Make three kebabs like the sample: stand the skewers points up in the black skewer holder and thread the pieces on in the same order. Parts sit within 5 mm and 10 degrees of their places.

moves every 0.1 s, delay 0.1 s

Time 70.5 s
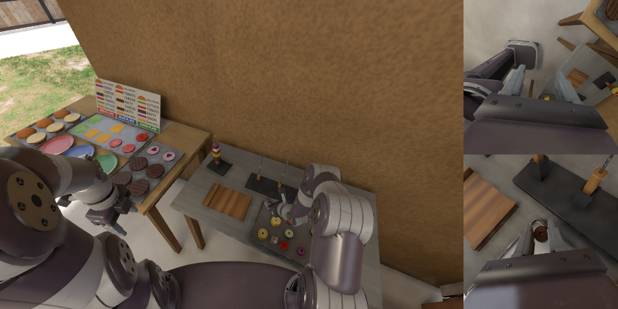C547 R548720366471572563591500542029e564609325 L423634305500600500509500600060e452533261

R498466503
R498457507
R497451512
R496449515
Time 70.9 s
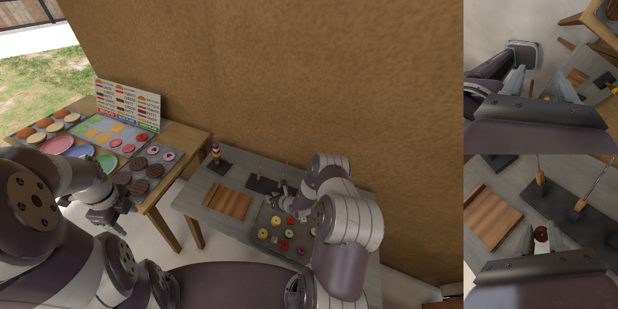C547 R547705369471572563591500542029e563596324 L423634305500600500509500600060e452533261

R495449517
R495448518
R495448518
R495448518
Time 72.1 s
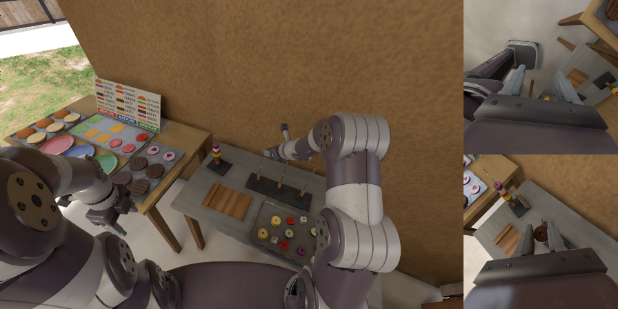C547 R541650392471572563591499542029e553556310 L423634305500600500509500600060e452533261

hold
hold
R500498499
hold
hold
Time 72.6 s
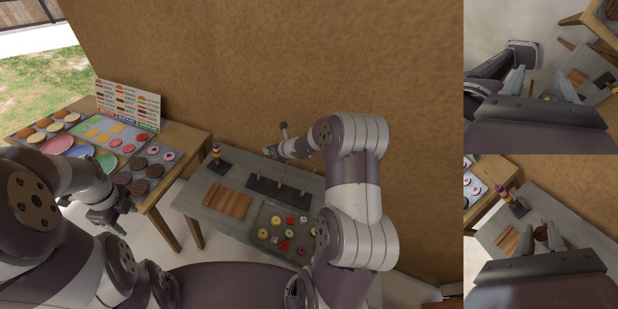C547 R540650393471572563591499542029e553555310 L423634305500600500509500600060e452533261

hold
R498500504
R495500511
R492500518
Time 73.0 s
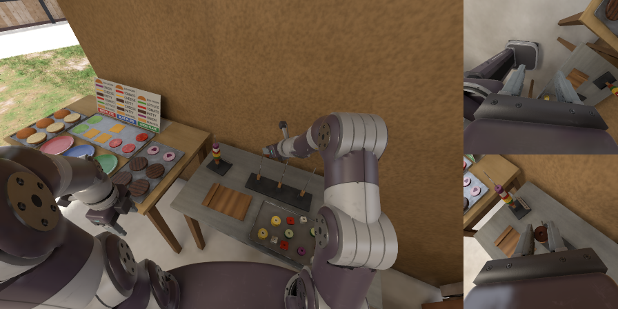C547 R539650395471572563591499542029e553556311 L423634305500600500509500600060e452533261

R490500522500500501500
R492502517
R496504510
R499506503
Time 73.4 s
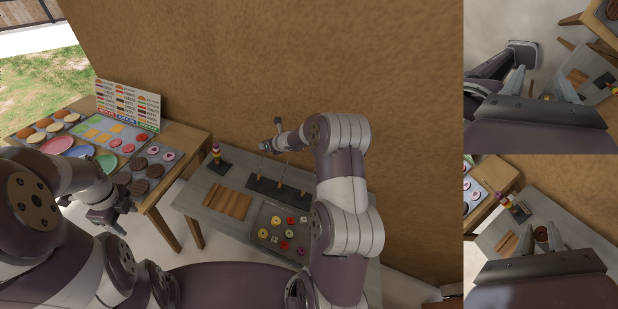C547 R536651402471572563591500542029e551560316 L423634305500600500509500600060e452533260

R500510500500499500500
R500521499
R501532500
R501541500
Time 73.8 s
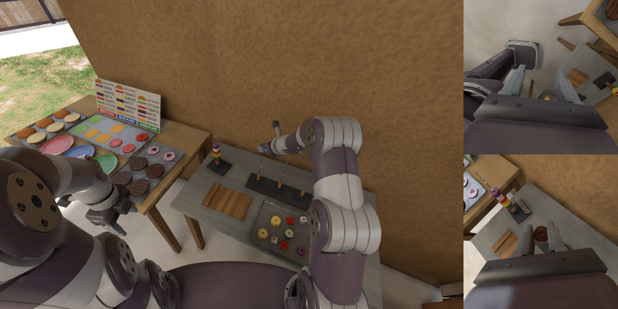C547 R535658403470572562590501543029e551564320 L423634305500600500509500600060e452533261

R501548499501501500500
R501550499
R501550499
R501551499
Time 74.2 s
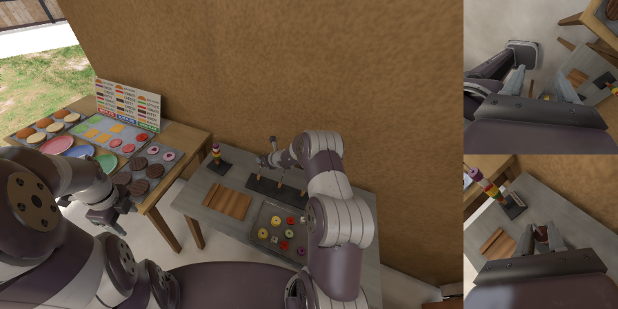C547 R536679403470572563590501543029e551578326 L423634305500600500509500600060e452533260

R500549499
R500541499e501535511
R501528499e501525509
R501515499
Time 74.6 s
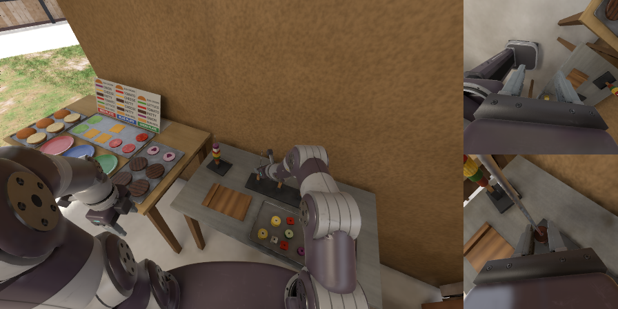C547 R535699403470572563590501543029e552596331 L423634305500600500509500600060e452533260

R500506498
hold
R500499499
hold
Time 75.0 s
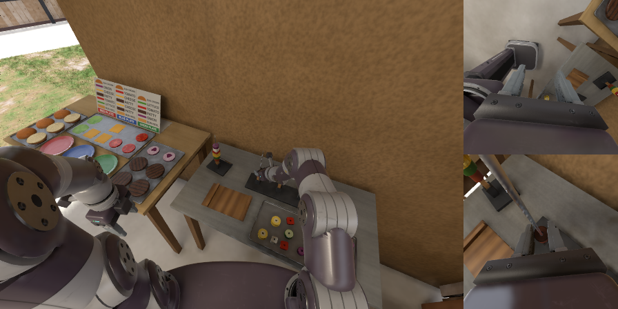C547 R536702403470572563591500542029e552599332 L423634305500600500509500600060e452533261

hold
R500499500500500500513
R501498500
R502498496
R504497491
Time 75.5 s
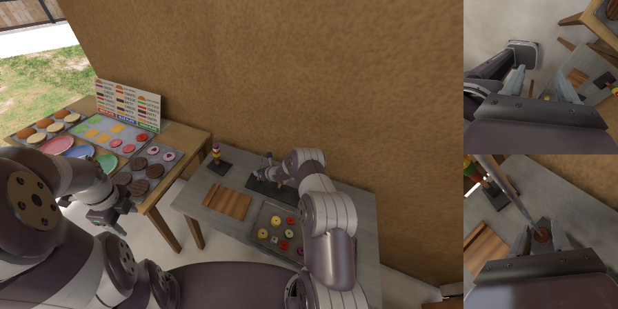C547 R536702403470572563590500543042e552599332 L423634305500600500509500600060e452533261

R508496482
R513496473
R519497466
R525500462500500500512
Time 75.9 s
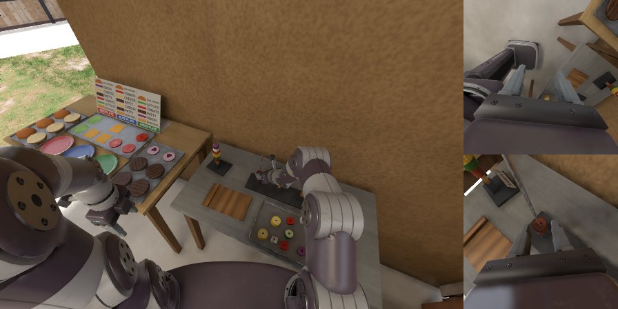C547 R539701396470572563591500542042e554596330 L423634305500600500509500600060e452533260

R529503461
R532506462
R533507462
R534507462
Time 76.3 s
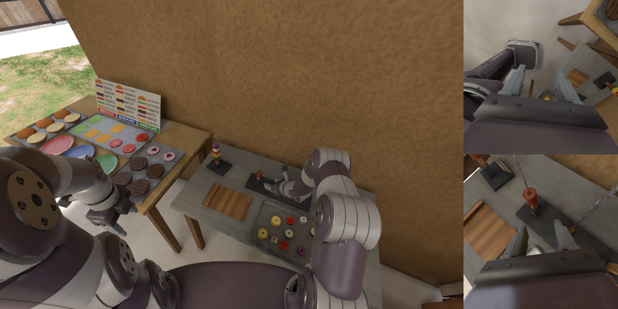C547 R551702381470572563591500542054e564593325 L423634305500600500509500600060e452533261

R534508462
R535508462500500499500
R535507462
R534507462
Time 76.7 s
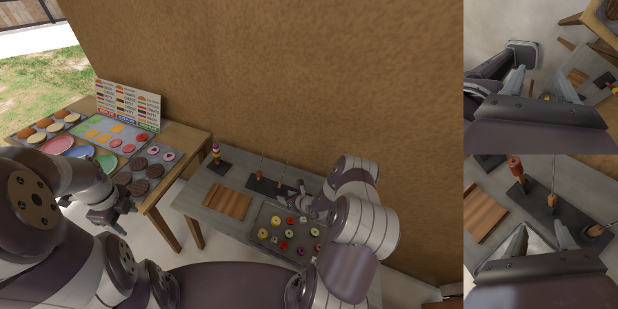C547 R565705365470572563590500543054e578595319 L423634305500600500509500600060e452533261

R534508462
R534508462
R534507462
R534507463
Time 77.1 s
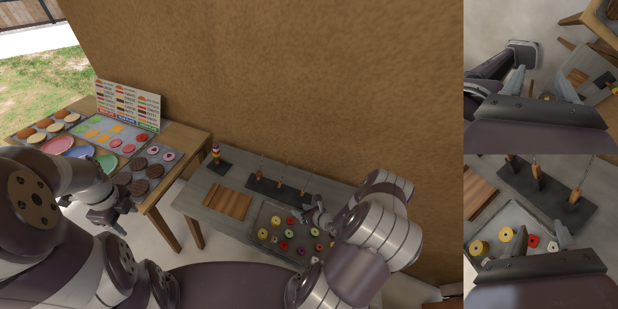C547 R580708349470571563590500543054e594597308 L423634305500600500509500600060e452533261

R531506467499500499500
R526506470
R519504479
R511503487499500500500
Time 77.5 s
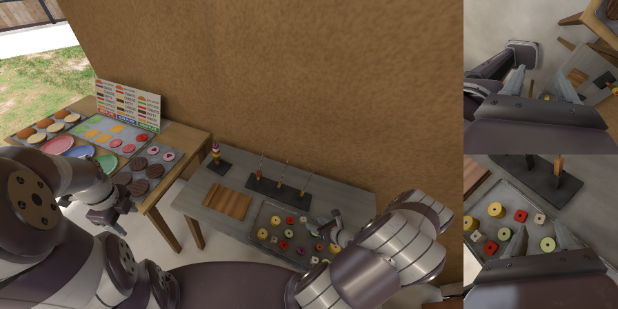C547 R593711335470571563590500543054e606600295 L423634305500600500509500600060e452533261

R505501494
hold
hold
hold
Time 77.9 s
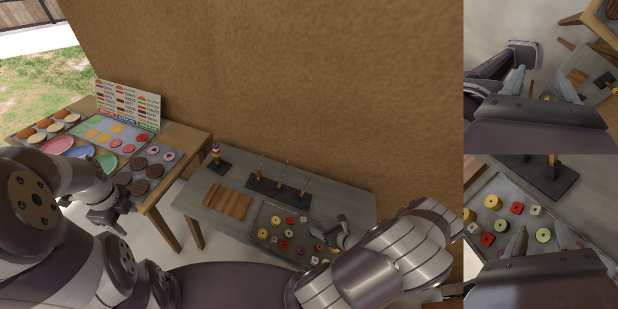C547 R596711332470572563590500543054e608601292 L423634305500600500509500600060e452533261

hold
hold
R498506500
R497514501
R497521502
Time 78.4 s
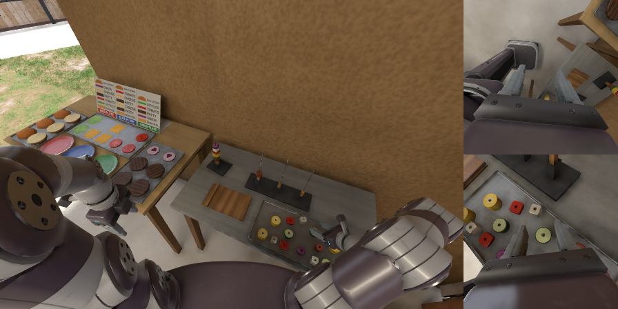C547 R595714332470572563590500543054e608604293 L423634305500600500509500600060e452533261

R498524502
R499520500
R500511499
R500505499
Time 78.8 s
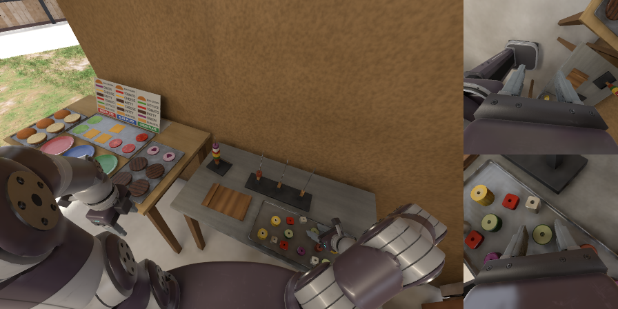C547 R595722333470572563590501543054e609611293 L423634305500600500509500600060e452533261

hold
hold
R499499500500500499482
hold
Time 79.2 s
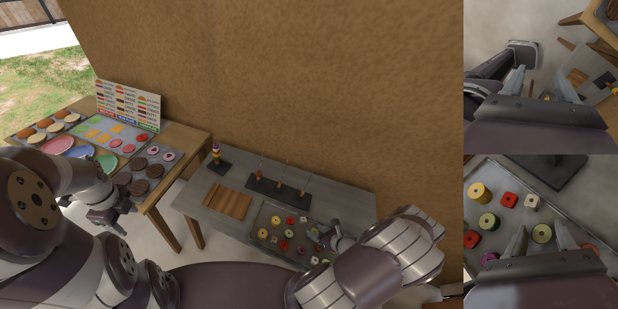C547 R595723333470572563590500543052e609612294 L423634305500600500509500600060e452533261

hold
hold
R499498499500500500496
R499494499
R499488500
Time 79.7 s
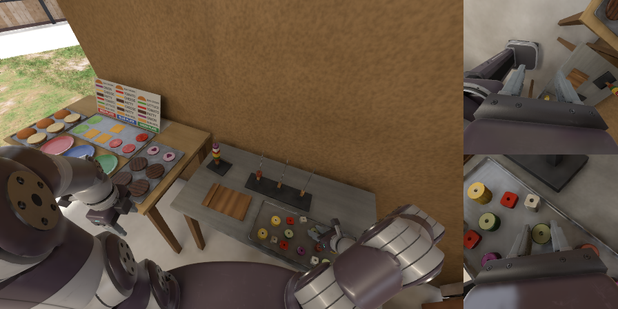C547 R595723333471572563590500543039e608612294 L423634305500600500509500600060e452533261

R497479503
R492471507
R486465514
R479464520
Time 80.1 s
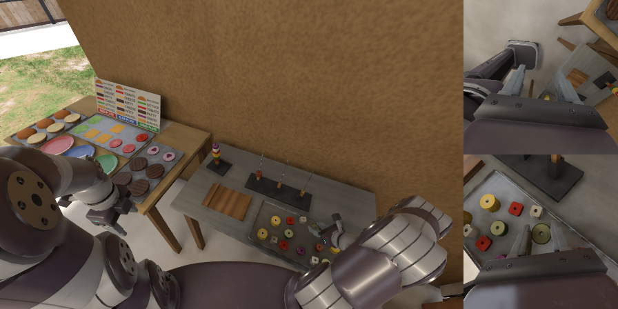C547 R593713335471572563591499542039e606604295 L423634305500600500509500600060e452533261

R474465526
R471467529501500501500
R469467531e470470522 Le500500499
R469467530
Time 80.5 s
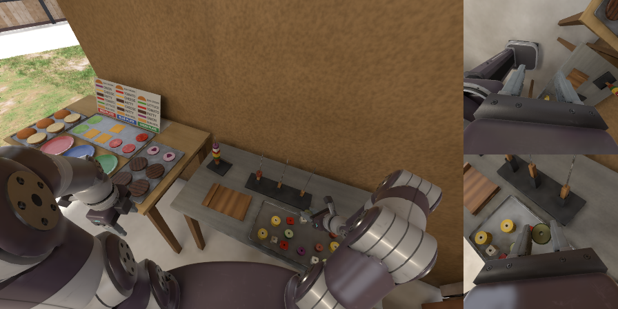C547 R582699346471573563591500542039e595589303 L423634305500600500509500600060e452533261

R470467530
R470467530
R470467530
R470468530
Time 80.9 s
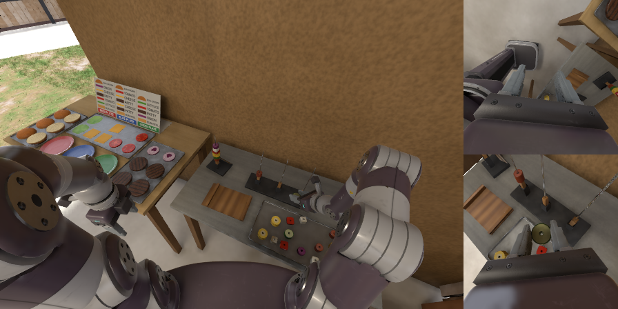C547 R570685359471573563591499542039e581577309 L423634305500600500509500600060e452533261

R470467530
R470467530
R471467529
R471467530501499501500
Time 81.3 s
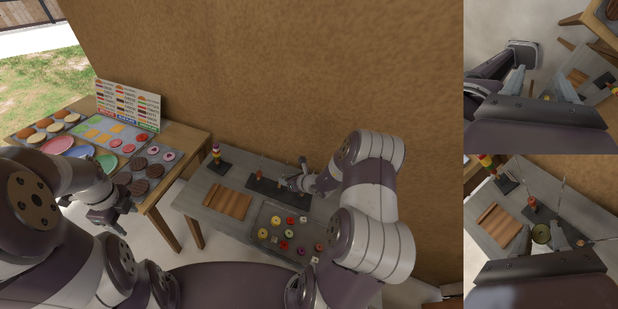C547 R557672373472573563591499542039e567566311 L423634305500600500509500600060e452533261

R471467529
R472468529500500501500
R476472527
R482477524
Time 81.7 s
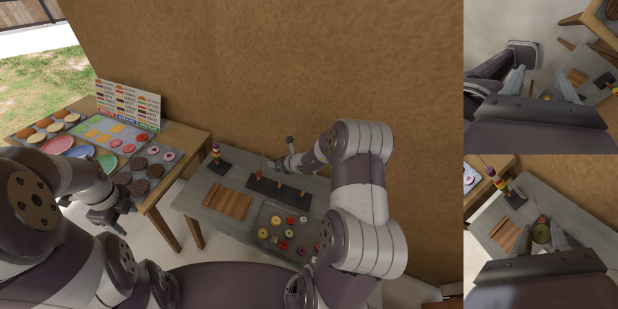C547 R545658386471572563591500542039e557559310 L423634305500600500509500600060e452533261

R488483518
R494490511
R498495504
hold
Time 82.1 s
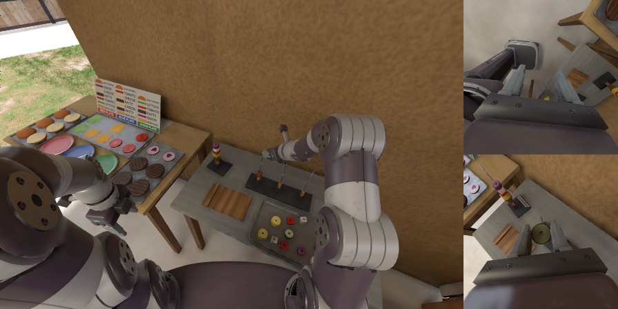C547 R540653393471572563591500542039e553557312 L423634305500600500509500600060e452533261

hold
hold
hold
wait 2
R498499505
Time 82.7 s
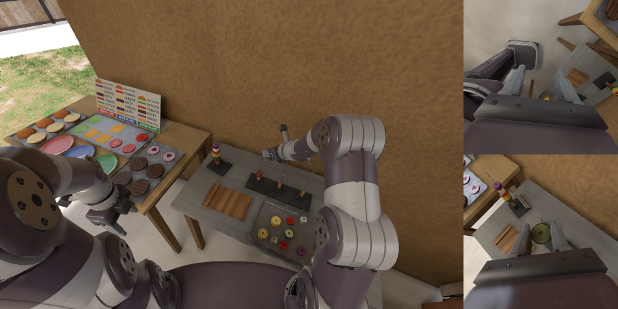C547 R540653393471572563591500542039e553557312 L423634305500600500509500600060e452533261

R495499512
R492499519
R490499523
R492502518
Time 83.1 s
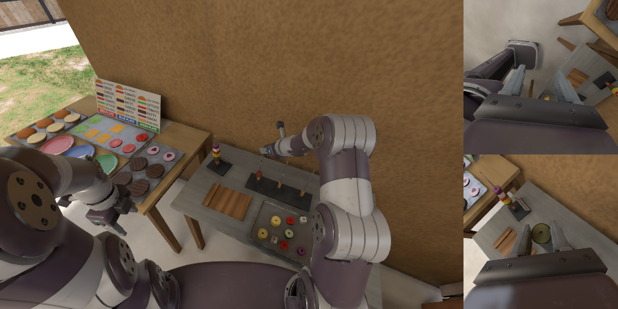C547 R538653399471572563591500542039e552559315 L423634305500600500509500600060e452533261

R496505509
R499508503
R500513500
R500526499
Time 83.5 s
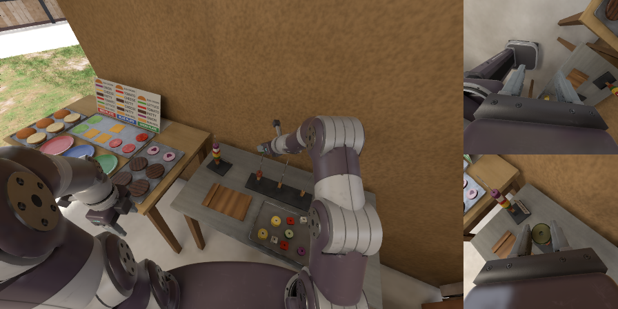C547 R536656403471572563591500542039e551563318 L423634305500600500509500600060e452533260

R500538500
R501547500501500500500
R501552499
R501553499
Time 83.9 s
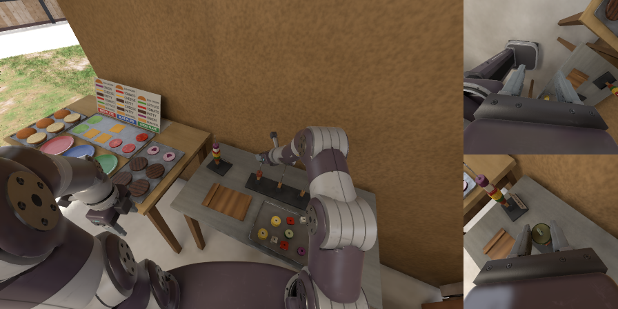C547 R536674403470572563590500543039e551574324 L423634305500600500509500600060e452533261

R501552499
R501544499
R501533498
R501518498
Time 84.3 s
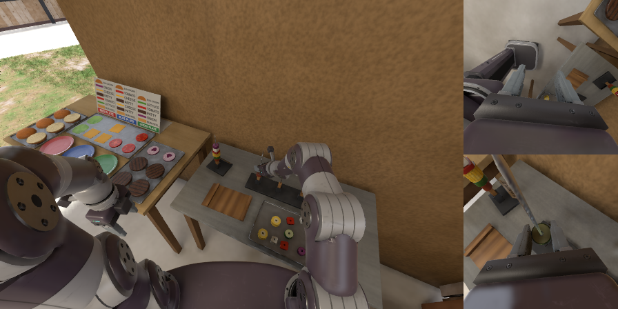C547 R536694403470572563590500543039e552592330 L423634305500600500509500600060e452533260

R501506499
R500501499
hold
hold
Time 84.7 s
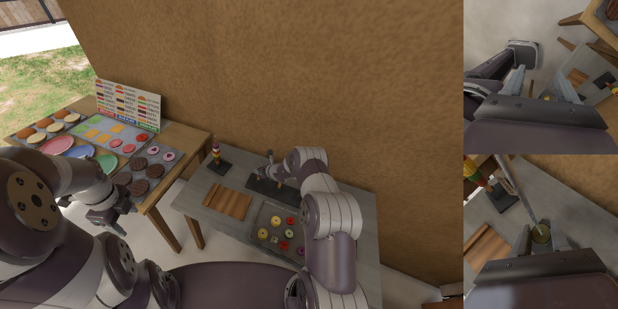C547 R536698404470572563590500543039e552596331 L423634305500600500509500600060e452533261

hold
R500501499500500500518
R501502498
R502500495
R504497490
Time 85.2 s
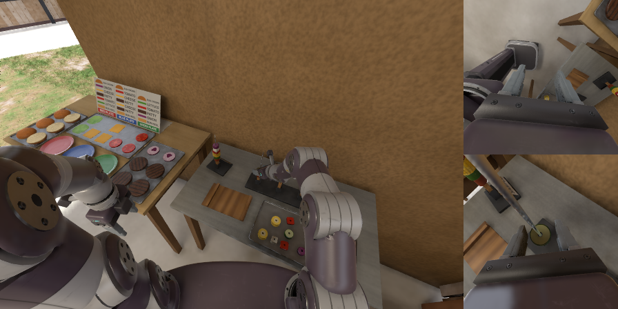C547 R536698403471572563591500542057e552597331 L423634305500600500509500600060e452533261

R508496481e506489498 Le500500500
R512496473e510487495
R514499465499499500500
R514503459499498500500
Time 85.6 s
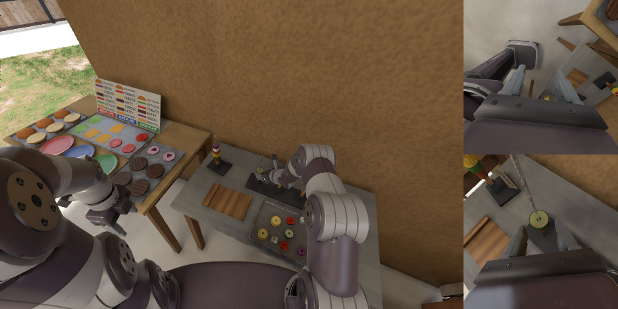C547 R540697394471572563590500543057e554593329 L423634305500600500509500600060e452533260

R512508455500496500500
R511512453500495500500
R510515453500495500500
R509516452500495500500
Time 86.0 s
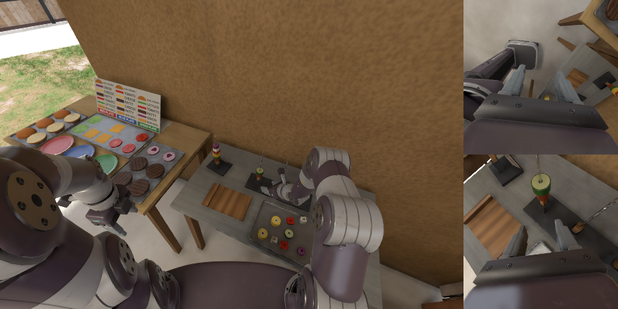C547 R545701375467572561588500547057e561591324 L423634305500600500509500600060e452533261

R509516452500494500500
R509515452499494500500
R508514457499495500500
R507512464500496500500
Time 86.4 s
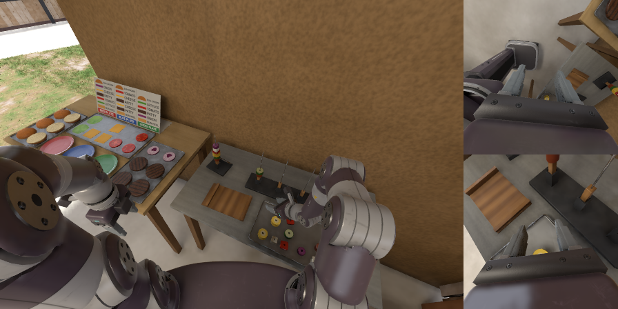C547 R549707355462572558584500555057e570595320 L423634305500600500509500600060e452533261

R505508474500497500500
R503505483
R501502492
hold
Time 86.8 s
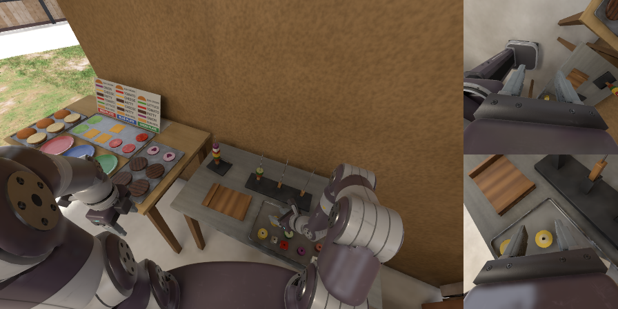C547 R551711346460572557582500557057e576599317 L423634305500600500509500600060e452533261

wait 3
R500499499
R500500499
R501506498
R502514497
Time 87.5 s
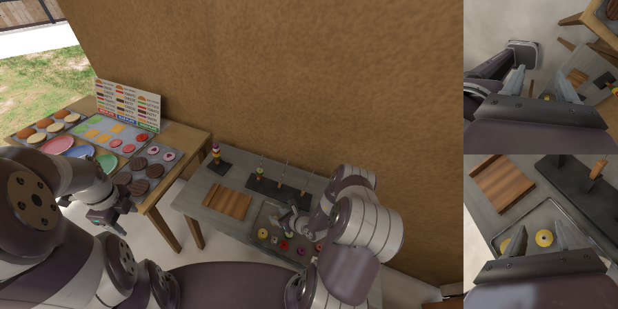C547 R551711345460572557582500557057e577600316 L423634305500600500509500600060e452533261

R502521497
R501524498
R500519498
R500511499
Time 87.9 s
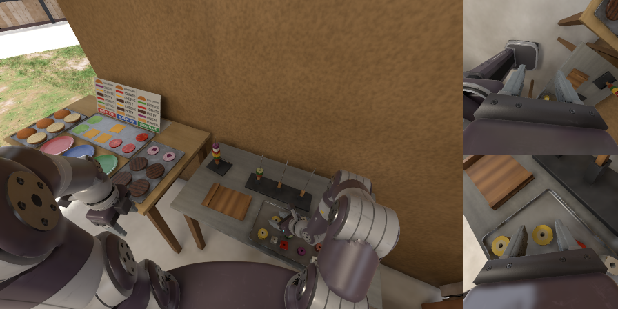C547 R551719345460572557582500558057e578608317 L423634305500600500509500600060e452533261

R500504499
R500501499
hold
hold
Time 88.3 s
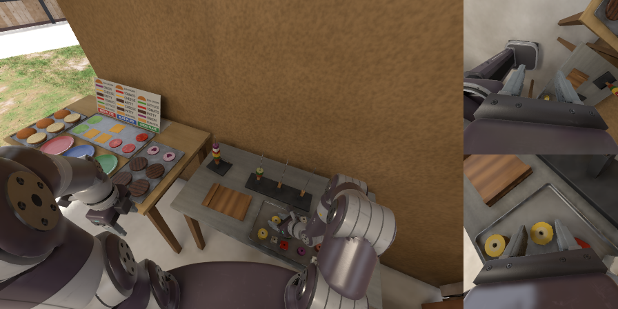C547 R552722345460572557582500557057e578611317 L423634305500600500509500600060e452533261

R500499499500499500481
hold
hold
hold
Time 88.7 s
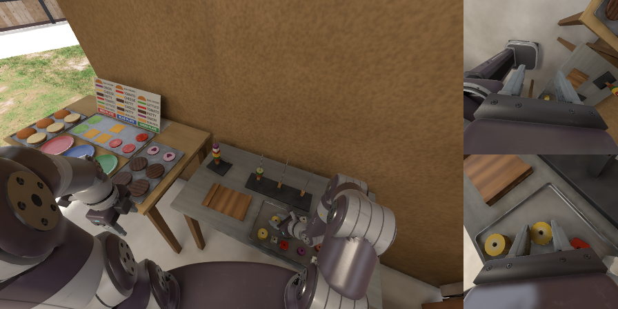C547 R552722345460572556581500558041e578611317 L423634305500600500509500600060e452533261

hold
R500494500500500500496
R500488500
R499478502501501500500
R498469506
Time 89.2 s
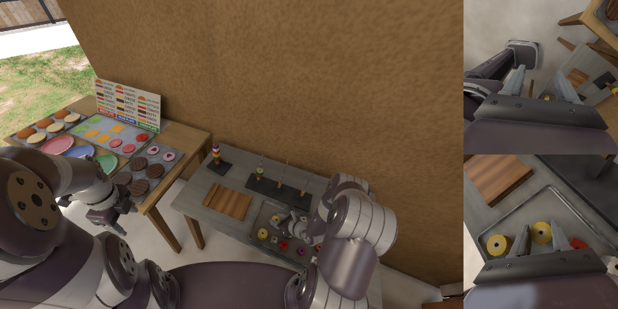C547 R552720345460572556581500558041e578609317 L423634305500600500509500600060e452533261

R496461513500501501500
R495458519500502501500
R494457525500503500500
R493458529500503500500
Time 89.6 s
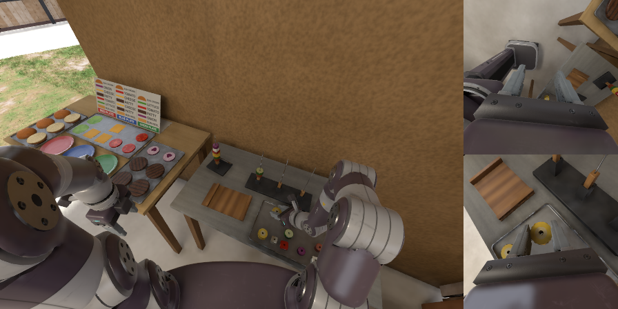C547 R551705350461572558583500556041e574594317 L423634305500600500509500600060e452533261

R493457531500503501500
R494457531501504501500
R494458530501504500500
R494458530500503500500
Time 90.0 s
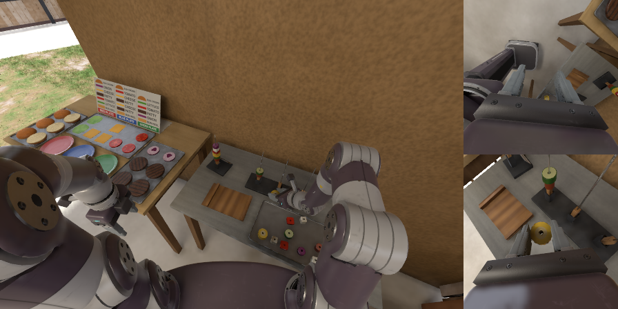C547 R548687363464572560586500551041e565577315 L423634305500600500509500600060e452533261

R493458530500503500500
R493457530501504500500
R493458530500503500500
R493460530500503501500
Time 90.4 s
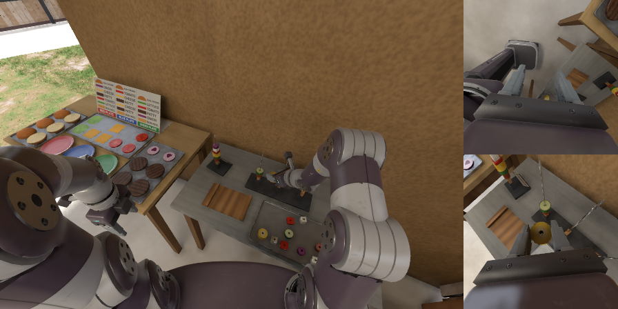C547 R545670377468572562589500546041e558565312 L423634305500600500509500600060e452533261

R493466528
R493473524501502500500
R494481517
R495489510
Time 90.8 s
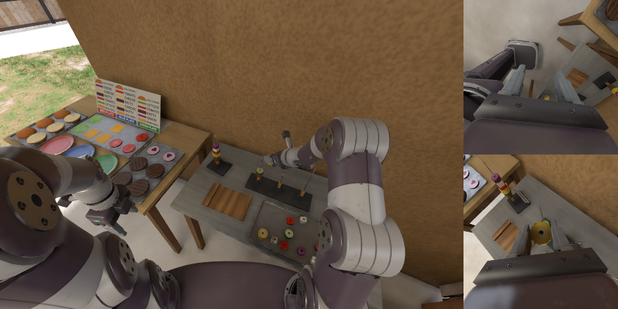C547 R542655389470572563590500543041e555558311 L423634305500600500509500600060e452533261

R498494504
hold
R500499499
hold
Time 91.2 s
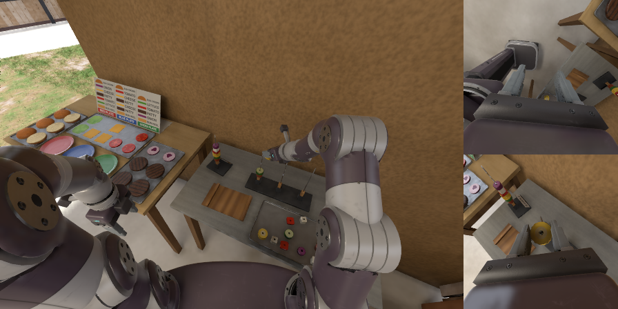C547 R541652392470572563590500543041e554557311 L423634305500600500509500600060e452533261

hold
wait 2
R498499504
R495499511
R491499519
